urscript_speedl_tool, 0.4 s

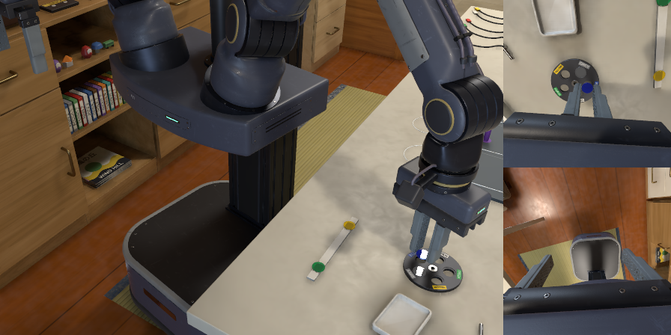R -357 335 767, 0 100 0, -72 0 69, 110. L 244 526 537, 0 100 0, -62 0 78, 17. Camera 553, 0 59 81, 100 0 0

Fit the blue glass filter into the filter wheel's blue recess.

speedl(in_tool([0.000, 0.000, 0.000, 0.00, 0.00, 0.00]), a=5) # right
rq_move(0) # right
speedl(in_tool([-0.001, 0.002, 0.020, 0.00, 0.00, 0.00]), a=5) # left
rq_move(226) # left
